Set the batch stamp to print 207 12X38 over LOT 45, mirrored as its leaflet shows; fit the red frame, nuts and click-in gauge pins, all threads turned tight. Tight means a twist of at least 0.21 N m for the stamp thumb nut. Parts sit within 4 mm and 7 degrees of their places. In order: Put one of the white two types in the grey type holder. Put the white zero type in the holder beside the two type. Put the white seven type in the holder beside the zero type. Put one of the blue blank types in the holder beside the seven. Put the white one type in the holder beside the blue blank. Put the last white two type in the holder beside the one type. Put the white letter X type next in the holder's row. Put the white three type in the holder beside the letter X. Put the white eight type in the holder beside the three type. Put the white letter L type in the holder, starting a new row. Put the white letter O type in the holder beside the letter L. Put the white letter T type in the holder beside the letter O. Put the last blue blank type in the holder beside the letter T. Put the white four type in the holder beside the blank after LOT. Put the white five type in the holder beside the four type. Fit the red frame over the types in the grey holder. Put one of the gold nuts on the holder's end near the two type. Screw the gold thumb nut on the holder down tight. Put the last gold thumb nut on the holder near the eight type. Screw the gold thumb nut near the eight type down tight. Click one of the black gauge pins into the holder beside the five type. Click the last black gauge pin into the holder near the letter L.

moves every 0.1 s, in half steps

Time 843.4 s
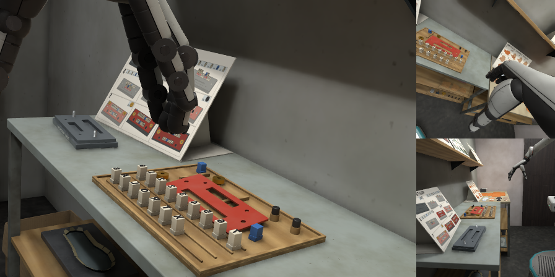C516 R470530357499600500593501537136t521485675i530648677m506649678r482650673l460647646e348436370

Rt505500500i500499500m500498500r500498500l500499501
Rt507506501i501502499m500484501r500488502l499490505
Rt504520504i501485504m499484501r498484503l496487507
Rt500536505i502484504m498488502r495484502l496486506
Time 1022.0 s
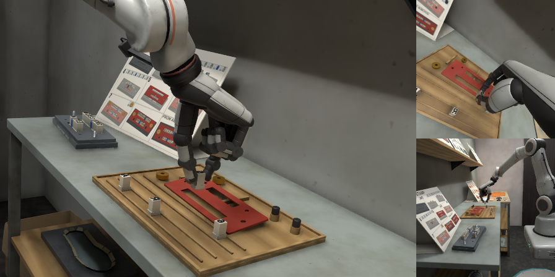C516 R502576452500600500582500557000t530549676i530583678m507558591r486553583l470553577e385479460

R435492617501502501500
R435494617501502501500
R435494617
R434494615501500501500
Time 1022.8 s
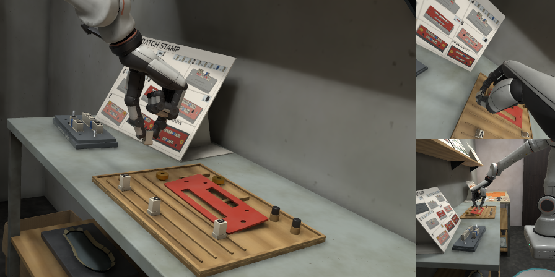C516 R473574502500600499584501554000t530549676i530583678m507558591r486553583l470553577e351474468

R425498607
R421498606503502503500
R419500605
R415502606
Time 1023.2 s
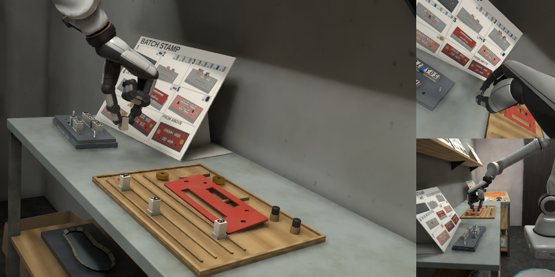C516 R458574522500600499585501553000t530549676i530583678m507558591r486553583l470553577e342475462

R413502602503502503500
R413504599
R410504600
R409506598503502503500
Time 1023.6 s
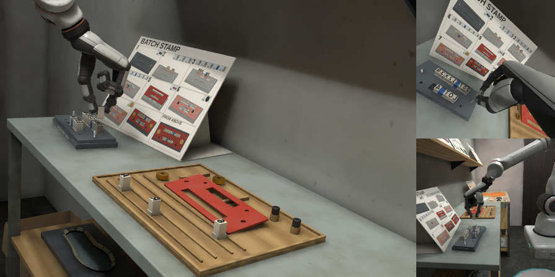C516 R440574544500600499586501552000t530549676i530583678m507558591r486553583l470553577e344476455

R410506597
R413508597
R422520583502502504500
R435536566
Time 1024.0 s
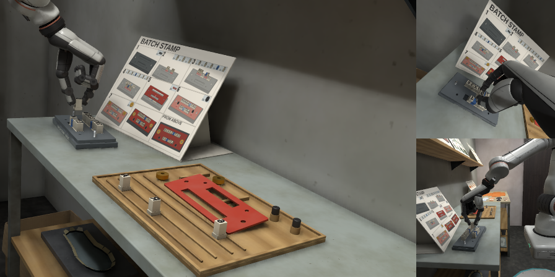C516 R418577567500600499586500550000t530549676i530583678m507558591r486553583l470553577e352474459

R468544530
R494544500
R505528488
hold
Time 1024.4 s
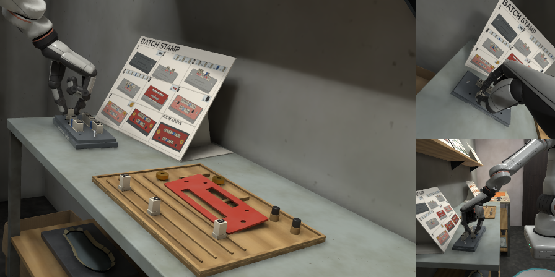C516 R414585570499600499587501550000t530549676i530583678m507558591r486553583l470553577e355474464

hold
hold
R501500499
hold
R503502497500498500500
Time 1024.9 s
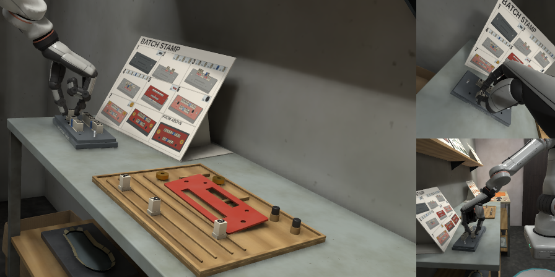C516 R414585570499600500587501550000t530549676i530583678m507558591r486553583l470553577e355474463

R505504494500496497500
R507506493500496497500
R507508495500498497500
R504508498
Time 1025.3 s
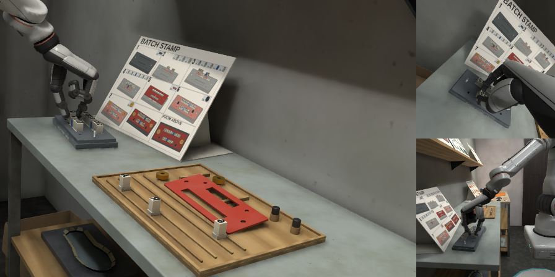C516 R416587570501600499585500552000t530549676i530583678m507558591r486553583l470553577e355474464

R500508500
R499508499
R500508497
R501504499
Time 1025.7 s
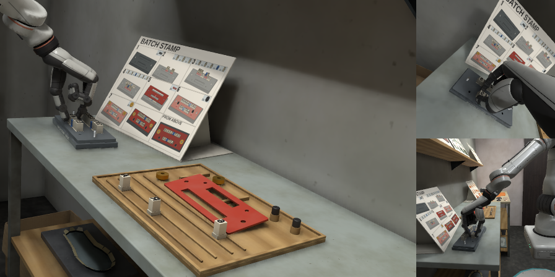C516 R416589569501600499585500552000t530549676i530583678m507558591r486553583l470553577e355474465

hold
hold
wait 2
R501500499
R503500497
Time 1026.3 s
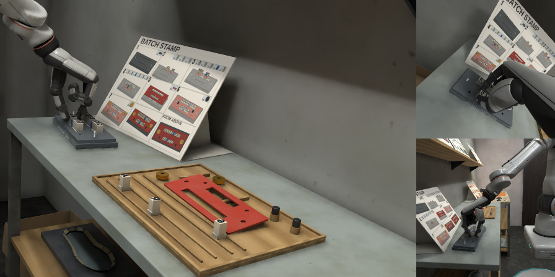C516 R416589570501600499585500552000t530549676i530583678m507558591r486553583l470553577e355474465

hold
hold
hold
Rt503493500i500507500
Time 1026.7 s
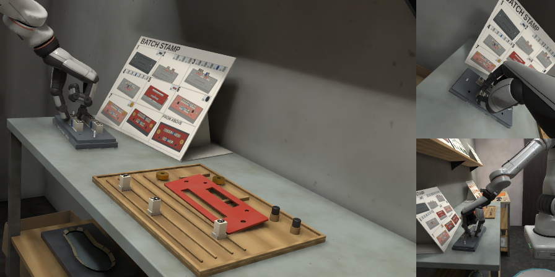C516 R416589569501600499585500552000t530549676i530583678m507558591r486553583l470553577e355474465

Rt504490500i499507500
Rt505488500i499507500
Rt500498500i500508500
Rt498504500i501508500
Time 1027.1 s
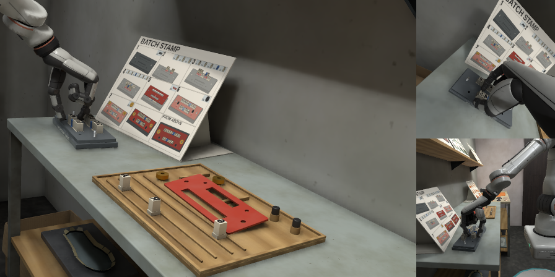C516 R416589569501600500585500552013t534540676i530590677m507558591r486553583l470553577e355474465

Rt497506500i502508501
Rt498504500i502507502
Ri502502502
Ri501498501
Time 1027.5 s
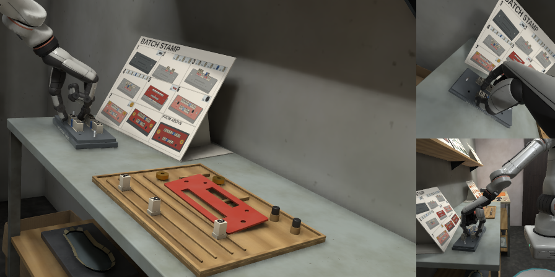C516 R416589569501600500585499552008t532545676i531591678m507558591r486553583l470553577e355474464

Ri500496501
Ri498496500
Ri497497500
Ri497500499
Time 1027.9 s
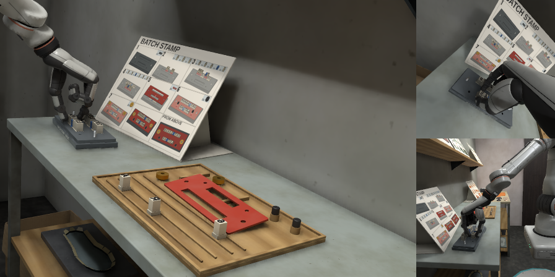C516 R416589569501600499585500552006t531545676i529587678m507558591r486553583l470553577e355474465

Ri500502500
R500494497t499500501i501503500
R500474497i503504501
R507452493i502503500
